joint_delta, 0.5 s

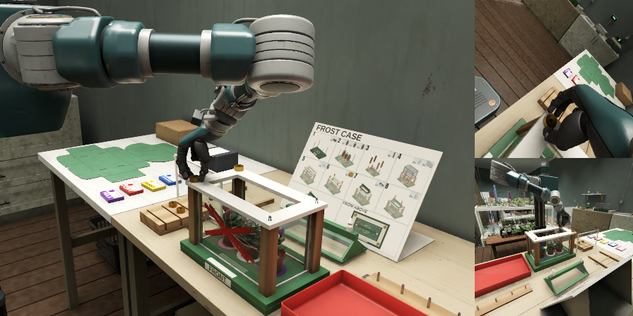R joints 92 46 -113 114 -66 44 124, 395 -36 212, 1 -1 -100, -29 96 -1, 26, tips 16 27 124, 24 68 125, 6 68 125, -10 40 65, -22 39 59. Torso joints 862. Base. Camera -129 -849 565, 60 74 -30, 78 -63 1

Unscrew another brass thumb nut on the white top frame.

R520517470535437437618493t499499500i500494500m500491500r500500501l501500501 B500500500
